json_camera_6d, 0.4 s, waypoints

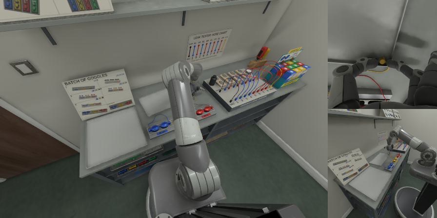R 248 -120 1060, 10 56 82, 80 -53 27, 21, tips 0 -23 158, 30 125 157, 0 21 160, -30 125 156. Base. Camera 1591, 0 -62 -78
{"arm": {"position": [0.248, -0.120, 1.060], "rotation": [-0.593, -0.630, 0.501, 0.799, -0.535, 0.274], "gripper": 0.021, "thumb": [0.000, -0.023, 0.158], "index": [0.030, 0.125, 0.157], "middle": [0.000, 0.021, 0.160], "ring": [-0.030, 0.125, 0.156]}, "base": [0.000, 0.000, 0.000]}

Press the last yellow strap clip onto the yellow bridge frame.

{"arm": {"position": [0.248, -0.120, 1.060], "rotation": [-0.593, -0.630, 0.501, 0.799, -0.535, 0.273], "gripper": 0.011, "thumb": [0.000, -0.018, 0.158], "index": [0.030, 0.125, 0.157], "middle": [0.000, 0.016, 0.160], "ring": [-0.030, 0.126, 0.156]}, "base": [0.000, 0.000, 0.000]}
